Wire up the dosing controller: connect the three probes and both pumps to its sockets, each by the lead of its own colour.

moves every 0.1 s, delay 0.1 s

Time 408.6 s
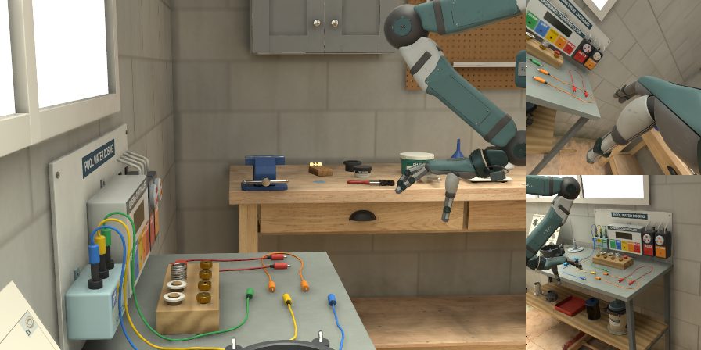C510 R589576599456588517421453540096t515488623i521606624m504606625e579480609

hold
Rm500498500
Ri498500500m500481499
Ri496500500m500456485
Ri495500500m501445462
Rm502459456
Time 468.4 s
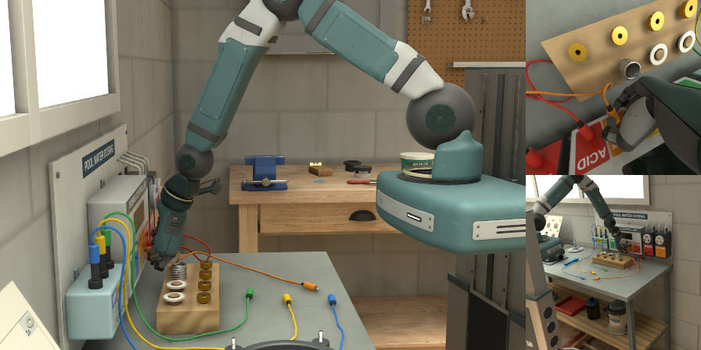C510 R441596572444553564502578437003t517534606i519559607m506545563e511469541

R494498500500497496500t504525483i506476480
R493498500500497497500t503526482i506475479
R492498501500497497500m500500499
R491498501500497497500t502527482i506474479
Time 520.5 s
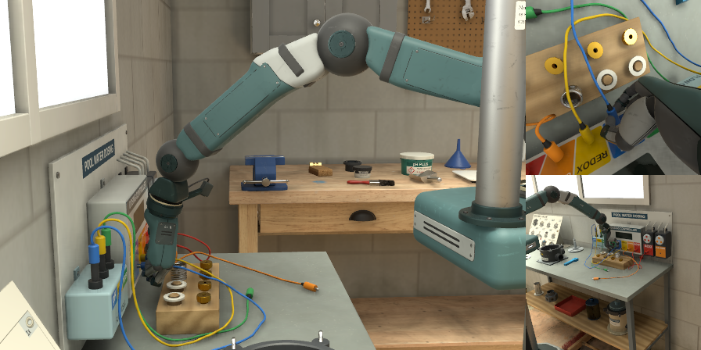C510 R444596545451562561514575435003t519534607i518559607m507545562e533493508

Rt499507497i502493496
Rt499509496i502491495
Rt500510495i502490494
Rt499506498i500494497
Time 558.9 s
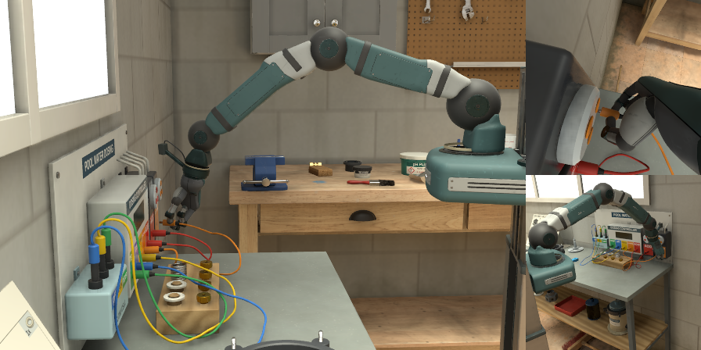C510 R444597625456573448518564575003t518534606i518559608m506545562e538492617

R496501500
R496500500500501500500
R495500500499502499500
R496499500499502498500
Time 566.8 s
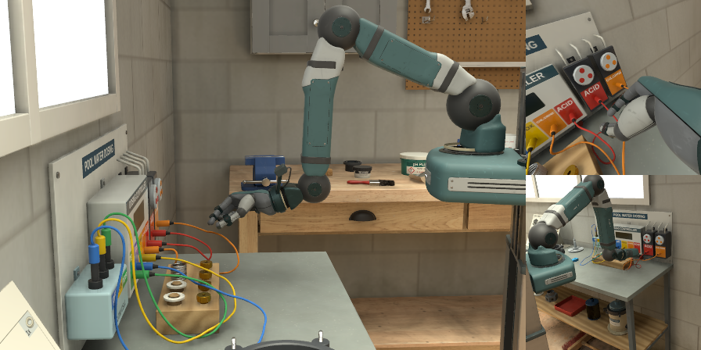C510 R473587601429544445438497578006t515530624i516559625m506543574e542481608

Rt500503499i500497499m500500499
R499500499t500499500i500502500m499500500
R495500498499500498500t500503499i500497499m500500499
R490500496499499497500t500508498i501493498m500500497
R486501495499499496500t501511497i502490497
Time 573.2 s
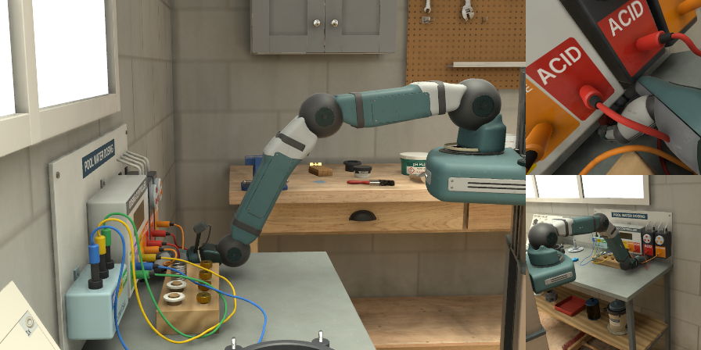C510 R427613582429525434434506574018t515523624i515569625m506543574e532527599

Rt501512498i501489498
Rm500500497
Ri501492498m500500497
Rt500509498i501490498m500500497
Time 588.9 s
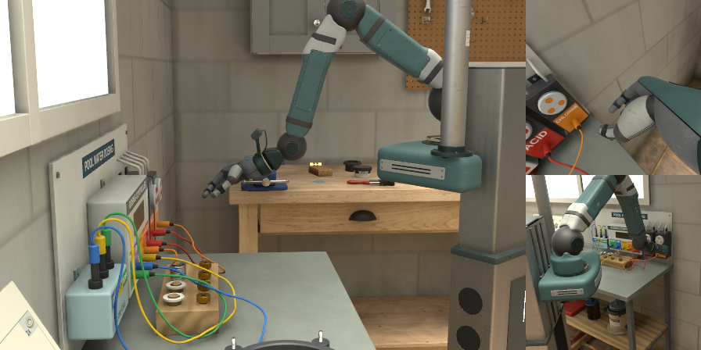C510 R467580644435552444444518581016t515525625i515568626m506543574e551468649

R487501446500490498500
R487503446500490498500
R487505446499491498500
R487509447498492498500
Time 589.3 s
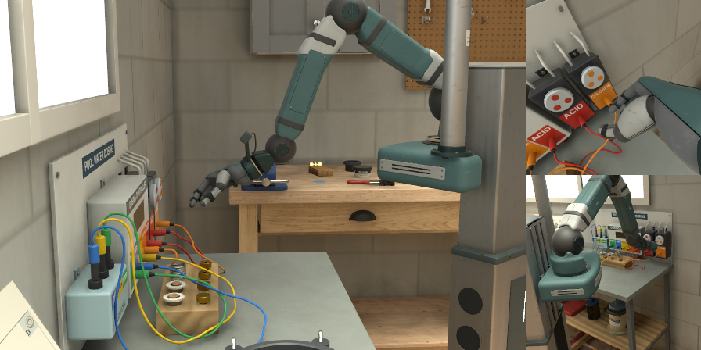C510 R461581618447553434433521571016t515525625i515568626m506543574e550470639

R487515451498494498500
R489525461496497497500
R490532472494500497500
R491533483493502498500
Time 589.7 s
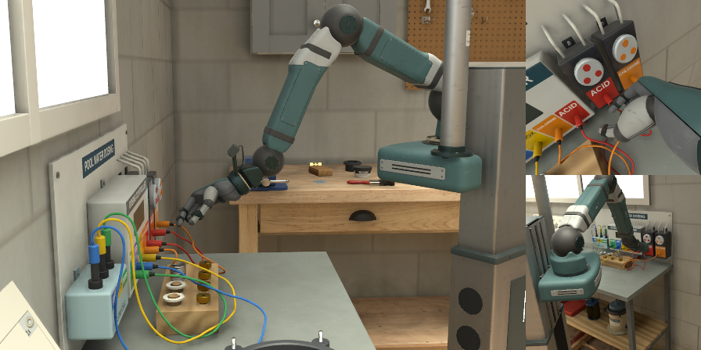C510 R456589600454552428429527565016t515525625i515568626m506543574e546478630

R490530490494503499500
R488526494497502501500
R485523496500500502500
R482523496502498505500i499503500
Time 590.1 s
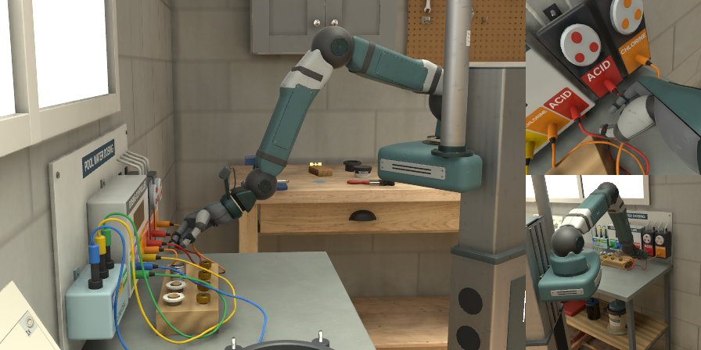C510 R452600596452547426431531565015t515525625i516566625m506543574e540490627

R479521493504496509500
R481518490504496512500i499504500
R485515489501496514500
R487513491498498515500
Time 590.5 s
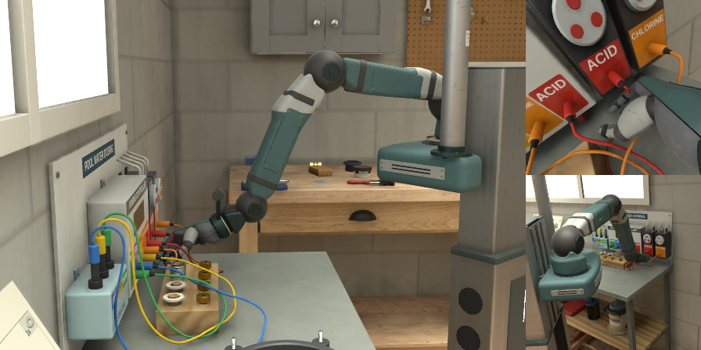C510 R444608593450544426424519562017t515525625i515570625m506543574e536504626

R487511493496500514500
R487508493495500512500
R487505493494500510500
R488502494494501507500i500499500
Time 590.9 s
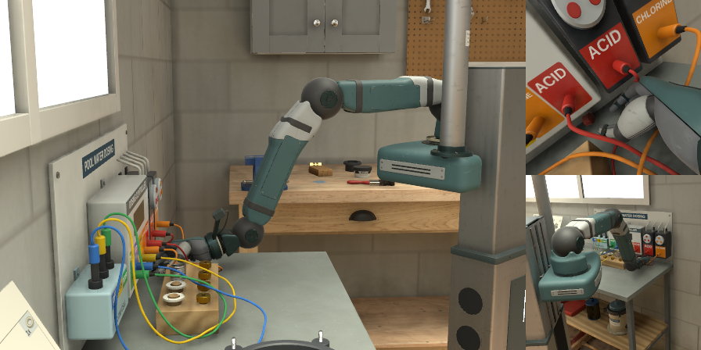C510 R438612589443530423421507561017t515525625i515570625m506543574e534520624

R491501496496500504500
R495500498498500502500
Ri500499500
hold
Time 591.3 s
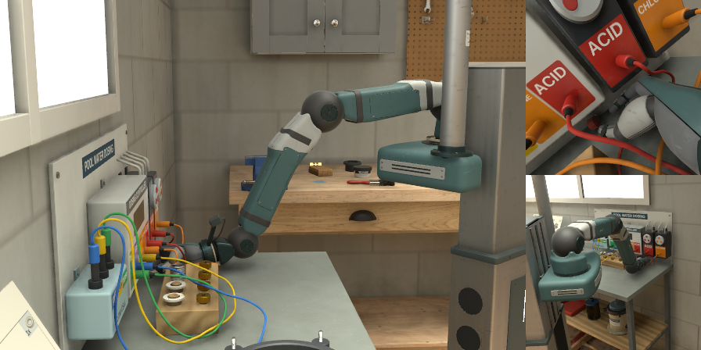C510 R435612587442523422421506561017t515525625i515570625m506543574e535527624

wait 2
R497501498
R493501496501500501500
R491501495501499501500
R491501494501499501500
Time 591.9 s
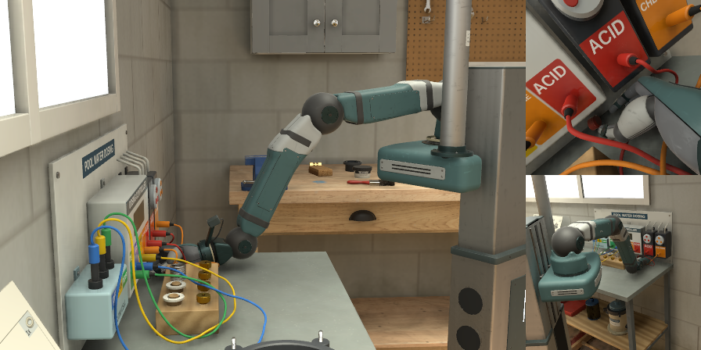C510 R433612587442523422421505561017t515525625i515569625m506543574e535529623

R492501493502499501500
R493502492502499501500
R493501491502499501500
R494501491502499501500
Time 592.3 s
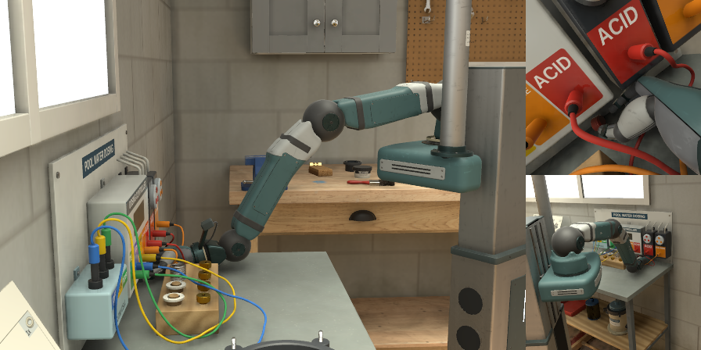C510 R430613584443524422420503560017t515525625i515569625m506543574e535533623

R495500492501499501500
R497500493501499500500
R498500494
R498500495500499500500
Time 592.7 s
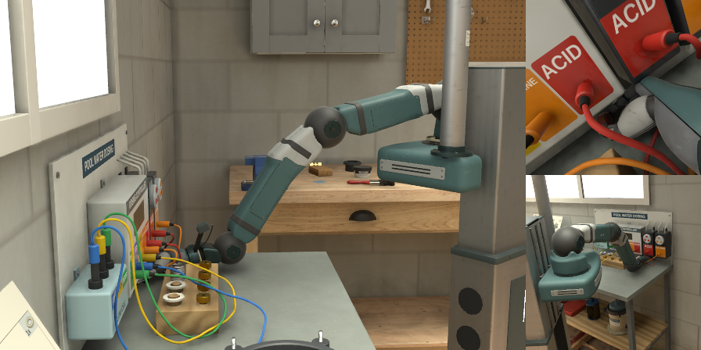C510 R428613580444525421419501558017t515525625i515569625m506543574e536536622

R498500497
R499500498
hold
hold
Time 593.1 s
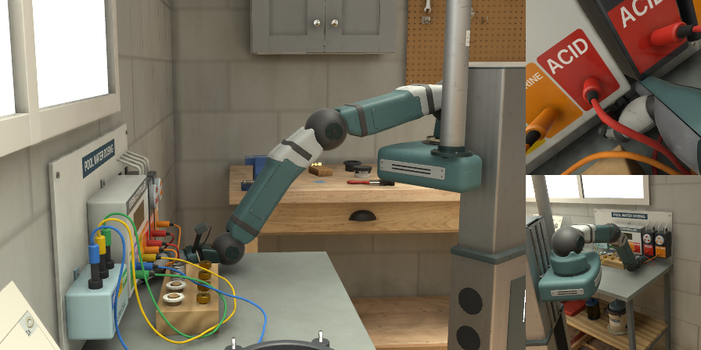C510 R427614578445525421418501557017t515525625i515569625m506543574e537537621

hold
Rt500506500i500495500
hold
Rt500506500i501494500
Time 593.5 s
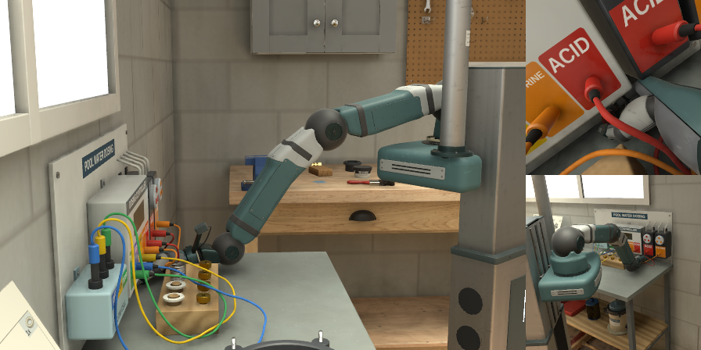C510 R427614578445525421418501557014t515527625i515567626m506543574e537537621

Rt500504499i501496499
Rt500509497i501491497m500500498
Rt501514496i502487496m500500497
Rt501514496m500500497
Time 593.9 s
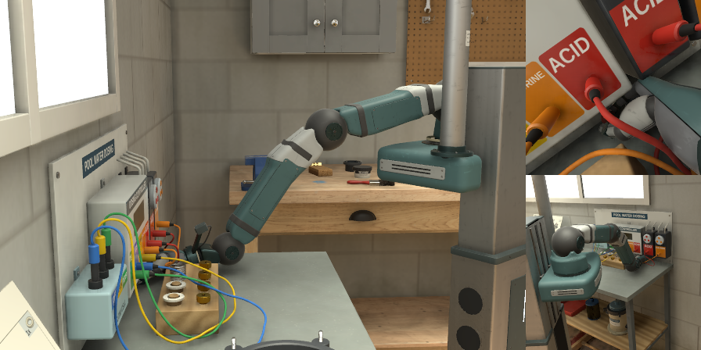C510 R427614578445525421418501557011t515528625i515565625m506543573e537537621

Ri502488497m500500497
Rt501513496m500500497
Rm500500497
Rm500500497
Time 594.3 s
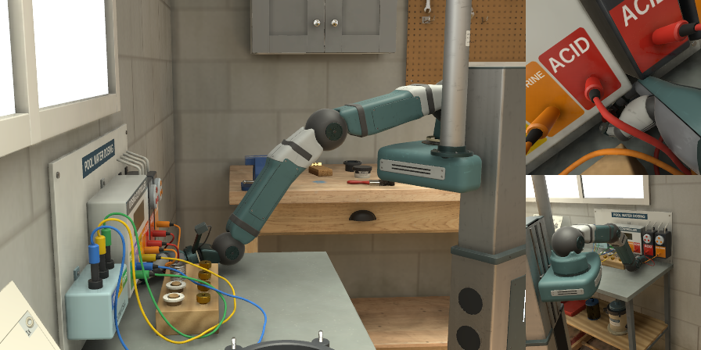C510 R427614578445525421418501557010t515529624i516565625m506544569e537537621

hold
Rt502513497m500500497
R499499503
Rm500500497
hold
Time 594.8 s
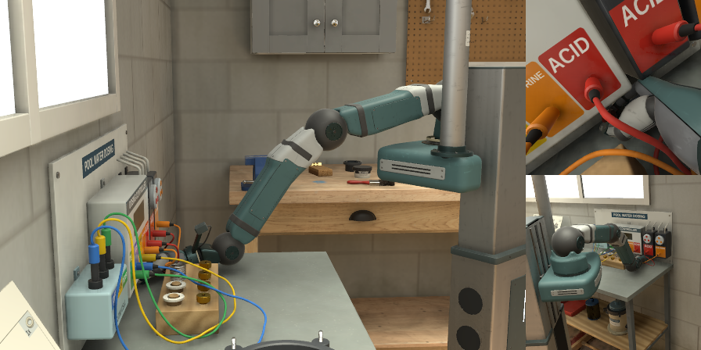C510 R427614578445525421418501557010t515529624i516565625m507544565e537537621

hold
R501499505500501501500m500501499
R504499510499501501500
R508498515498502500500
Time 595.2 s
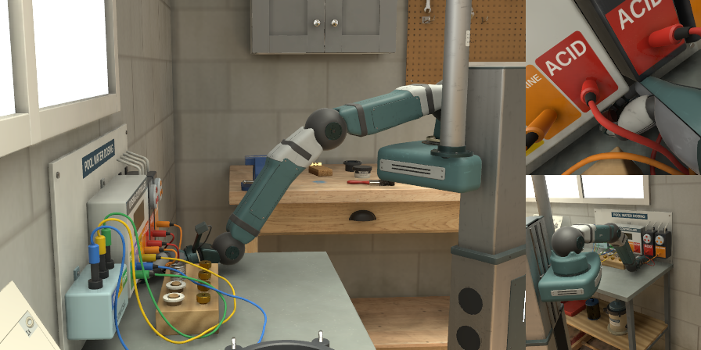C510 R427613579444525421418501558010t515529624i516565625m507544563e537537621

R512498518497503499500
R518496520498503497500
R523495519500502495500
R523494515503501492500
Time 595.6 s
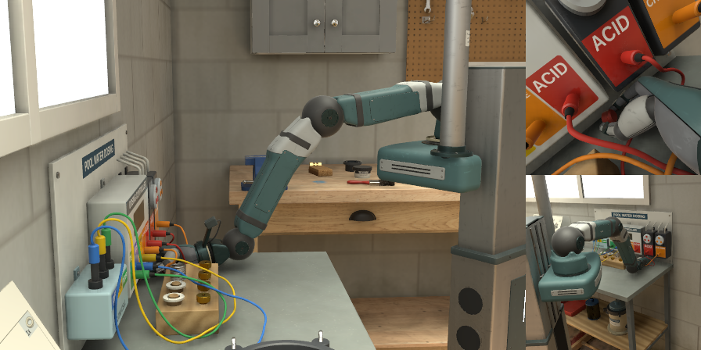C510 R433612587442524422421505561010t515529624i516565625m507545563e535530623

R522494512507500488500
R519491509507500485500
R517487508505500484500
R516484508501502483500
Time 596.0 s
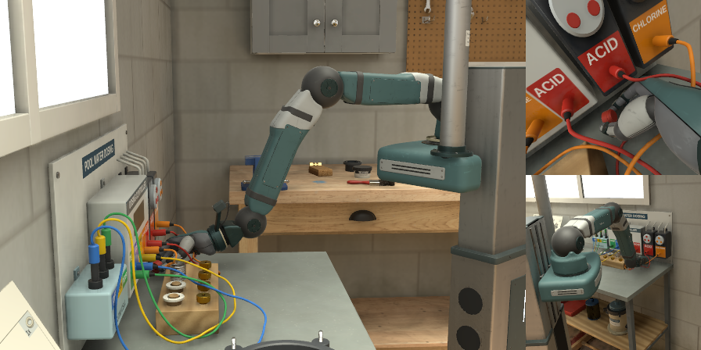C510 R442610592447540425423514562010t515530624i516565625m507545563e535513625

R517481509498504484500
R520478507497504488500
R521475504498502492500
R519473501504498496500
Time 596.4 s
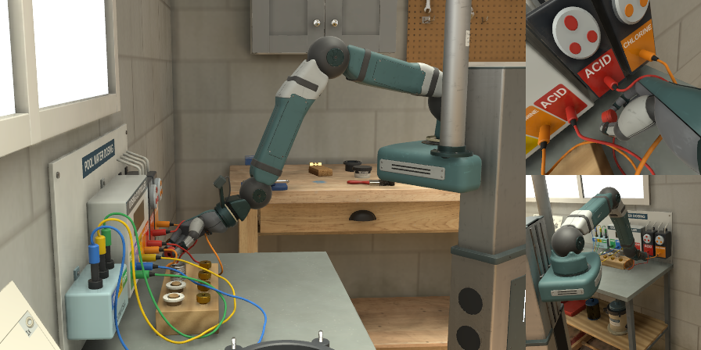C510 R450602596452548426430530565010t515530624i516565625m507545563e538496626

R516472499510493498500
R511475498513490499500
R507480496514489500500
R505486495515488501500
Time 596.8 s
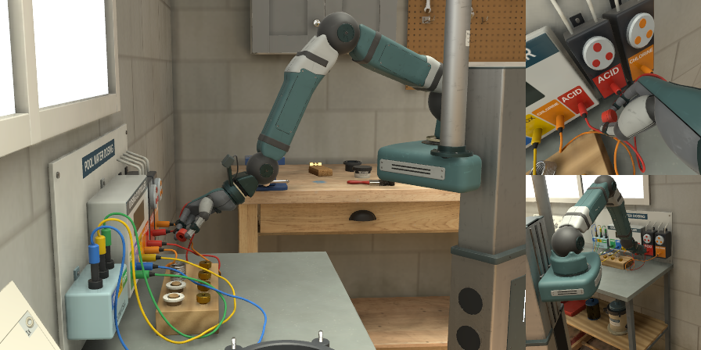C510 R456592595461559429425524561010t515530624i516565625m507545563e544483627

R503490494515487501500
R502492493514487501500
R503493493514487501500
R502495493513487501500
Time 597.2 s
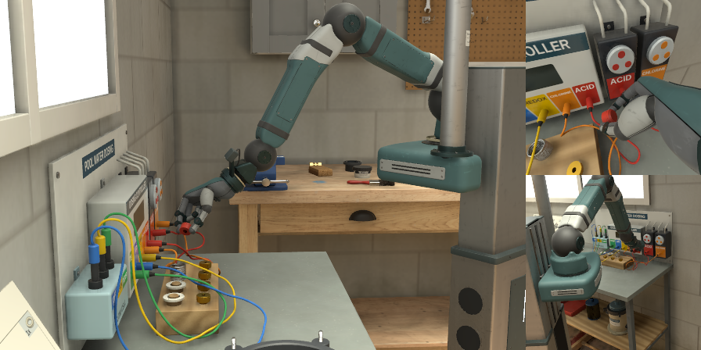C510 R458589593471571436415512552010t515530624i516565625m507545563e547478627

R502497493513487501500
R502499492513487502500
R502498492513487502500
R502498492513487502500
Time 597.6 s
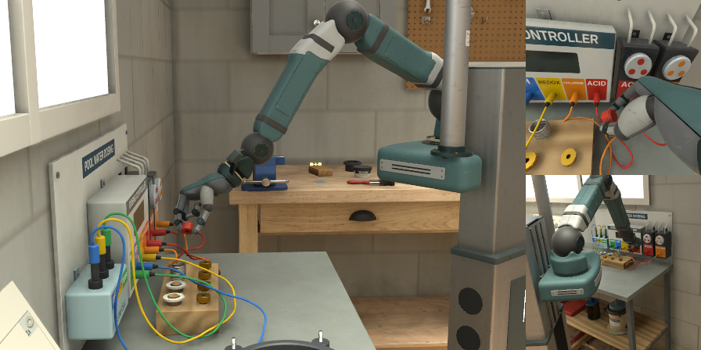C510 R459588590481583448406500534010t515530624i516565625m507545563e548476626

R502499492513486502500
R501499492513486502500
R501499492512487502500
R501499492512487502500
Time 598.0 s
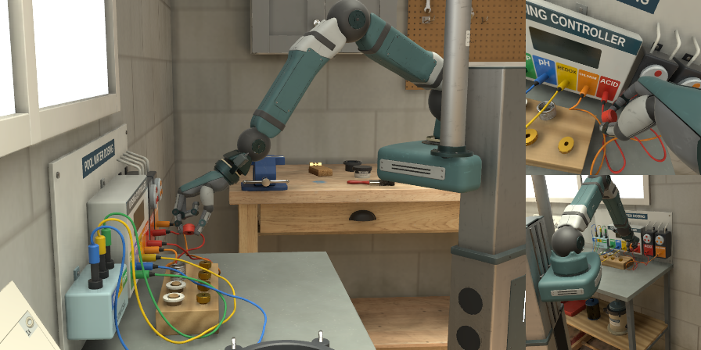C510 R460588588488591462401493514010t515530624i516565625m507545563e549475624

R502499492512486502500
R501499492512486502500
R501499492512486502500
R501500492512486502500
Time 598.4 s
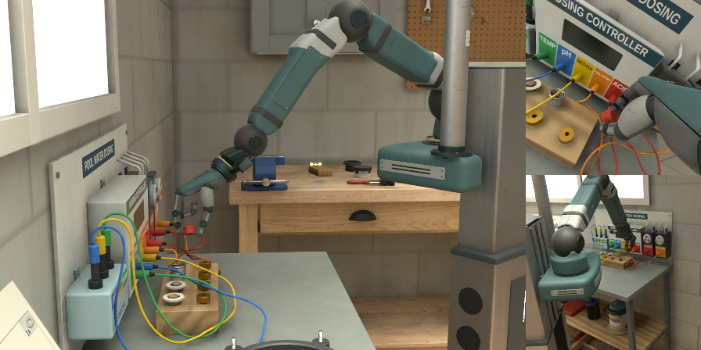C510 R460588585491597476401489493010t515530624i516565625m507545563e549475623

R501500492512486503500
R501502492512486503500
R501503492512486503500
R501505492511486502500
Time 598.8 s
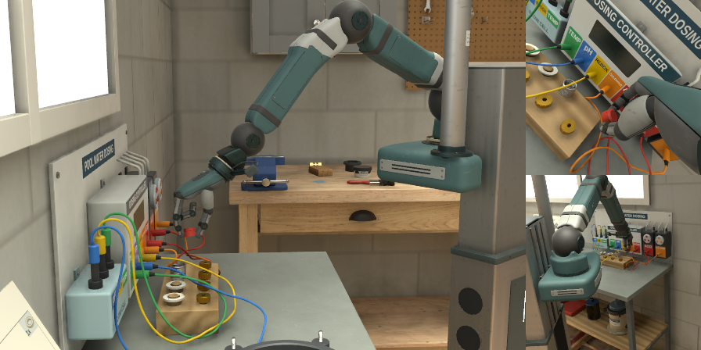C510 R460588582490599492405488471010t515530624i516565625m507545563e550476621

R501507492511486502500
R501509492510487503500
R501511492508489502500
R500514494506492501500
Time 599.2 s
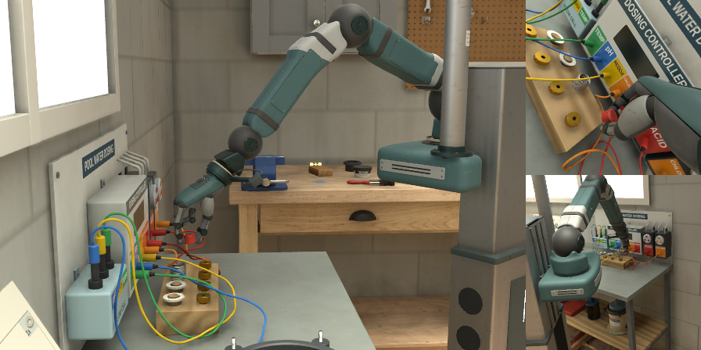C510 R461591580487599505413491451010t515530624i516565625m507545563e549479618

R499514495504494501500
R499509497
R500502499
R501500500500500500500
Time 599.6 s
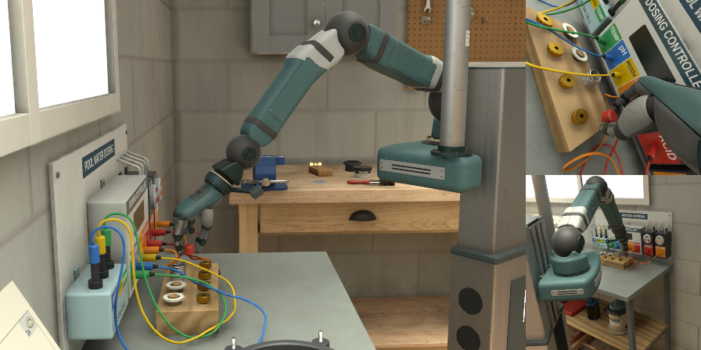C510 R460596578485599509417493445010t515530624i516565625m507545563e547483617

hold
hold
R500504499501499499500
R499508498
R499512497502499498500
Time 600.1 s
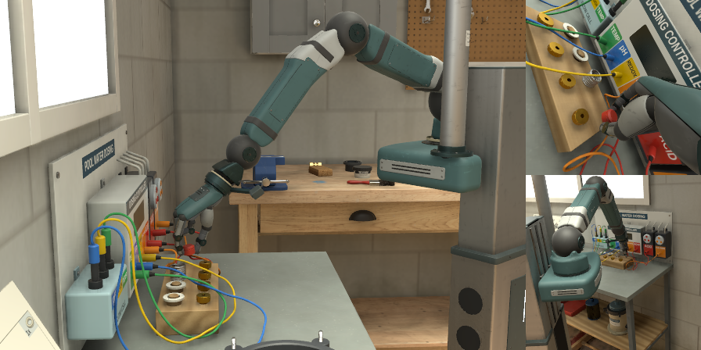C510 R460597578486599510417494444010t515530624i516565625m507545563e547484616

R499513497
R500511499501499499500
R500508500
R501505500
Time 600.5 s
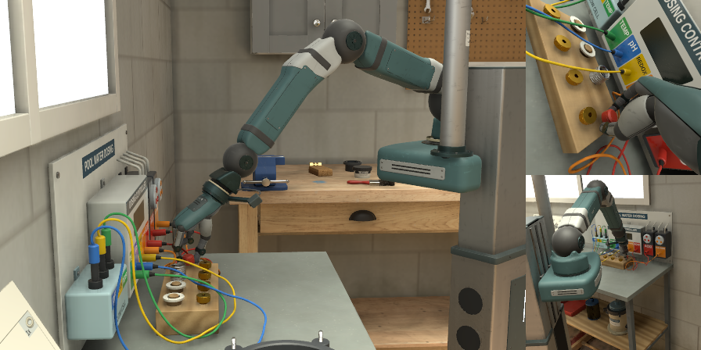C510 R460602577488599511418496443010t515530624i516565625m507545563e545488615

R501505500t501513496i501487496
Rt501508498i501492498m500500502
Rt501498499i500501499m500498507
Rt501491500i500508500m500498508
